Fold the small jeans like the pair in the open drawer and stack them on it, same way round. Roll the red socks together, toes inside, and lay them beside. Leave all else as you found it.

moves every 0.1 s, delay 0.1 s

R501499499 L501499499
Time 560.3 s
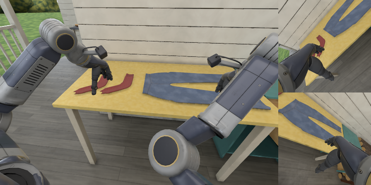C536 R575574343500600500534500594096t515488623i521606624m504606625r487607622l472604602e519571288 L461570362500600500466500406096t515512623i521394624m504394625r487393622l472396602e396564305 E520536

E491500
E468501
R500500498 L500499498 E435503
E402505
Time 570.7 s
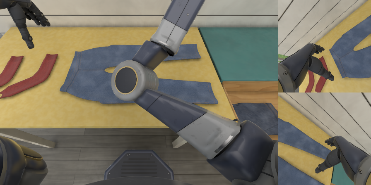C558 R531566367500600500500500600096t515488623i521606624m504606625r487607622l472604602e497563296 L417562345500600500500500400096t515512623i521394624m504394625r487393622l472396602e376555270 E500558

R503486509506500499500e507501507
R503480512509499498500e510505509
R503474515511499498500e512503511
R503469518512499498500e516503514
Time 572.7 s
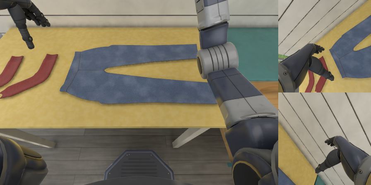C558 R530552411515589542466465587096t515488623i521606624m504606625r487607622l472604602e562568318 L417562345500600500500500400096t515512623i521394624m504394625r487393622l472396602e376556270 E500558

R539556508488505505500e538501492
R543553505488507506500e535500490
R544550501489508507500e532499490
R545545498490509507500e529498489 L501499499
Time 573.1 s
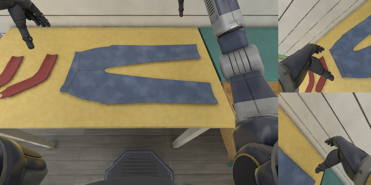C558 R546576414512596524476480595096t515488623i521606624m504606625r487607622l472604602e578568313 L417562345500600500500500400096t515512623i521394624m504394625r487393622l472396602e376556270 E500558

R544541495491509506500e525499489
R541536494492509506500e520500490
R536530493494508505500e516501492
R531524493495507504500e513499493
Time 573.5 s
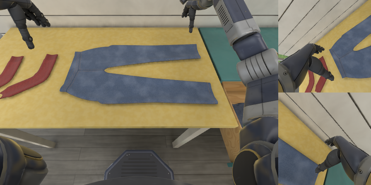C558 R562593412505599511489490599096t515488623i521606624m504606625r487607622l472604602e586568310 L417562345500600500500500400096t515512623i521394624m504394625r487393622l472396602e376556270 E500558

R525519493496506504500e511498494
R519513495497505503500e506499496
R511507496498503501500e501501499
R504503498
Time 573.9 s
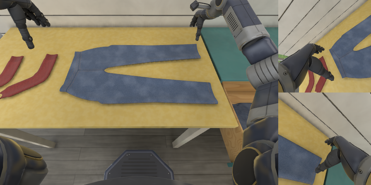C558 R574601410500600504499496600096t515488623i521606624m504606625r487607622l472604602e591568307 L417562345500600500500500400096t515512623i521394624m504394625r487393622l472396602e376556270 E500558

R501500499500501500500
R500499499
hold
hold
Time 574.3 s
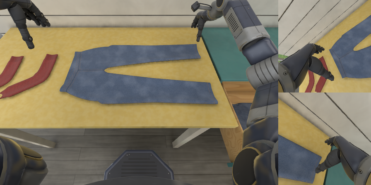C558 R575602410500600503501497600096t515488623i521606624m504606625r487607622l472604602e591568307 L417562345500600500500500400096t515512623i521394624m504394625r487393622l472396602e376556270 E500558

hold
R500499498
R500499497
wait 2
Rt500501500i500499500m500499500r500499500 L501500503t500499500i500501500m500501500r500501500
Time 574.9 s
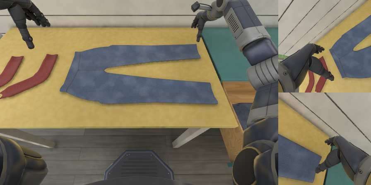C558 R575602409500600503501497600096t515488623i521606624m504606625r487607622l472604602e592568306 L417562345500600500500500400096t515512623i521394624m504394625r487393622l472396602e376556270 E500558

Ri500499500m500499500r500498500l500498501 L502502507i500501500m500501500r500503500l500502501
Rt500511503i500494502m500495500r500498500 L503504512t500489503i500506502m500505500
Rt500503501i500497501m500496500r500496500l500498501 L503505516t500497501i500503501m500504500r500504500l500502501
R500500499m500497500l500499501 L503507520501500500500l500501501
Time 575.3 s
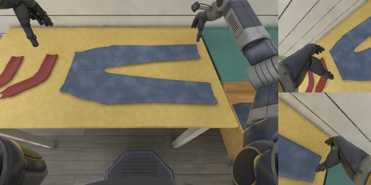C558 R575602409500600503501497600093t515494625i521602626m504602625r488604622l472602603e592568306 L418564351500600500500500400093t515506625i521398626m504398625r488397622l472398603e377556273 E500558

Rt500501499i500498500m500496500r500497500 L504509523t500499499i500502500m500504500r500504500
R500501498i500500499m500496500r500496500 L504512526i500500499r500504500
R499502498t500505500i500502499m500495500r500495500l500498501 L505515529501500500500t500495500i500498499m500505500r500505500l500502501e509503517
R499502498t500504500m500495500r500495500l500497501 L505517529t500496500m500505500r500504500l500503501
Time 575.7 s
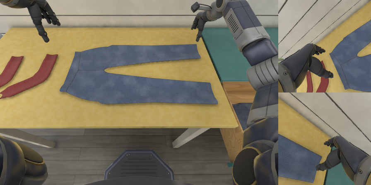C558 R575603409500600503501497600086t515496624i521595627m504598625r488598622l472601604e592569306 L420569363501600500500500400085t515504624i521405627m504402625r488402622l472399604e380558280 E500558

R499502498t500506500i500500498m500495500r500495500l500494503 L505517527t500494500i500500498m500505500r500505500l500506503
R500503498i500497498m500495500r500495500l500495503 L504518525502500501500i500503498m500505500r500505500l500505503
R500503498t500506501i500504499m500498500r500498500 L504519524t500494501i500496499m500502500r500502500
R499503498t501521500i500496501m500493500r500497500l501496502 L504520522t501479500i500504501m500507500r500503500l501504502
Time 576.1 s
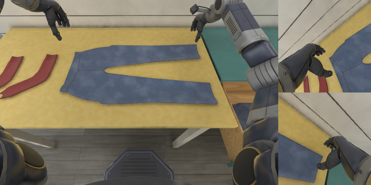C558 R574605409500600503501497600076t515503624i521595626m504592625r488593622l472595607e592570306 L421578375500600501500501400076t515497624i521405626m504408625r488407622l472405607e385561287 E500558

R499503498t500504500i500493499m500495500r500495500 L504521521t500496500i500507499m500505500r500505500
R499504498t500500499i500493499m500495500l500494502 L504521519502500500500t500500499i500507499m500505500l500506502e507508508
R499505498t499498499i500495498m500495500r500495500l500495501 L503522517t499502499i500505498m500505500r500505500l500505501
R498505497m500495500r500495500l500496500 L502523515m500505500r500505500l500504500
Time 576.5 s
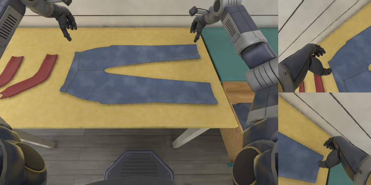C558 R574607408500600503501497600064t515509624i521589626m504587625r488588622l473588610e592571305 L423586383500600502500502400063t515491624i521411626m504413625r488412621l473412610e387564290 E500558

R498505497501499500500t500504500i500496500m500495500r500495500l500499499 L503523514t500496500i500504500m500505500r500505500
R498506498t500503500i500494500m500496500r500495500l499502499 L503525513t500497500i500506500m500504500r500505500l499498499
R498507497t500505500i500496500m500499500r500495500l499499498 L503526511501500500500t500495500i500504500m500501500r500505500l499501498
R497509496t501519497i500490499m500495499l499499498e501502499 L503527510t501481497i500510499m500505499l499501498
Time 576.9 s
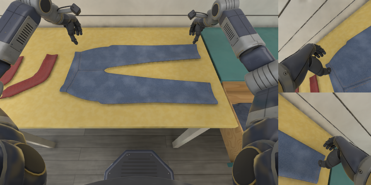C558 R573609408500600504500496600053t515513624i521582625m504581625r488582622l474583611e593573304 L424597389500600503500503400053t515487624i521418625m504419625r488418622l474417611e391569293 E500558

R498511496t500502500i500498500m500499500r500497500l499500498 L502528509t500498500i500502500m500501500l499500498e506511503
R498510497t501508499i500494500m500495500l499500499 L501527507t500492499i500506500m500505500l499501499
R498510496t500492502i500501501m500499501l500499500 L501525505t499508502i500499501m500501501r500501500
R498509496t500494501 L501521503t500506501
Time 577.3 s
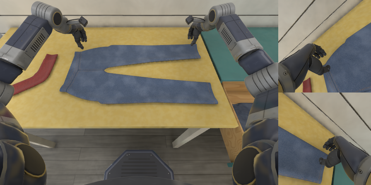C558 R572614407500600504500496600039t515523623i521576625m504577625r488579622l472581609e594574303 L424610393500600503500503400039t515477623i521424625m504423625r488421622l472419609e393574294 E500558

R498508497m500501500l500499500 L501517502t500506501m500499500
R499505498 L501513501
R499503498 L501509500
L500504500
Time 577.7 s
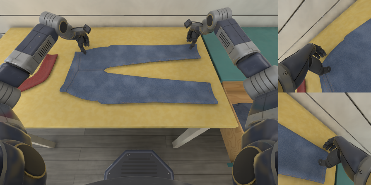C558 R571617406500600504500496600047t515516624i521578626m504577625r488578622l472580609e594577303 L425617394500600503500503400046t515483625i521422626m504423625r488422622l472420609e395578294 E500558

L500501499
hold
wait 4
L500498498
hold
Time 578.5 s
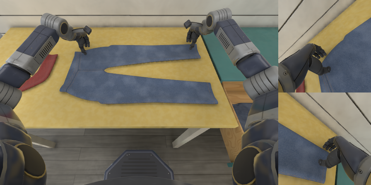C558 R571618406500600504500496600047t515516624i521578626m504577625r488578622l472580609e594577302 L425618395500600503500503400046t515483625i521422626m504422625r488422622l472420609e395579294 E500558

hold
R500500499
hold
L501500499
R500501499 L501501499
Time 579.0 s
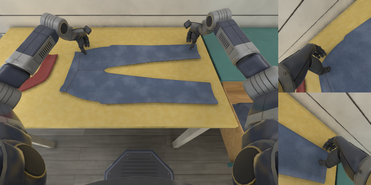C558 R571618406500600504500496600047t515516624i521578626m504577625r488578622l472580609e594577302 L425617394500600503500503400046t515483625i521422626m504422625r488422622l472420609e395579294 E500558

hold
R500501499 L500501499
R500501498 L500501499
R500501498 L500501499
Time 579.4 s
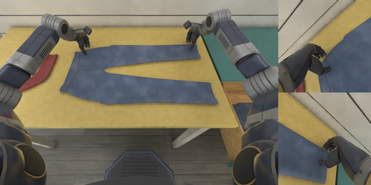C558 R571619406500600504500496600047t515516624i521578626m504577625r488578622l472580609e593577302 L425618394500600503500503400046t515483625i521422626m504422625r488422622l472420609e395579294 E500558

R500501499 L500501499
R500501499 L500501499
R500501499
L500501499
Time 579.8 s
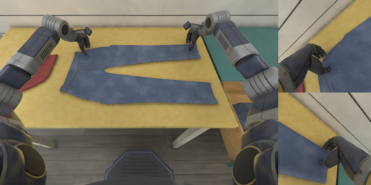C558 R571619406500600504500496600047t515516624i521578626m504577625r488578622l472580609e593578302 L425619394500600503500503400046t515483625i521422626m504422625r488422622l472420609e395580294 E500558

R500501499
hold
R500501499 L500500499
R500502499 L500501499
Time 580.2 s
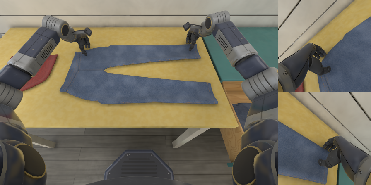C558 R571620406500600504500496600047t515516624i521578626m504577625r488578622l472580609e593578302 L425620394500600503500503400046t515483625i521422626m504422625r488422622l472420609e395580294 E500558

R500503499 L500501499
R500502499 L500501499
R500501499
hold
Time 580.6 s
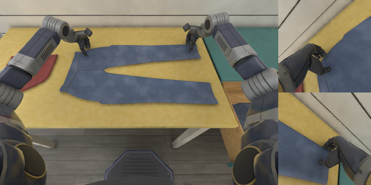C558 R571621406500600504500496600047t515516624i521578626m504577625r488578622l472580609e593579302 L425620394500600503500503400046t515483625i521422626m504422625r488422622l472420609e395580294 E500558

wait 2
R500500499
R500501499 L500500499
R500502498 L500501499
R500503498 L500501499
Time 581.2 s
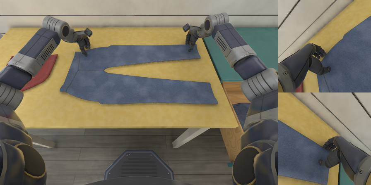C558 R571622406500600504500496600047t515516624i521578626m504577625r488578622l472580609e593579302 L425620395500600503500503400046t515483625i521422626m504422625r488422622l472420609e395580294 E500558

R500503499 L500501499
R500502499
R500502499 L500501499
R500503499
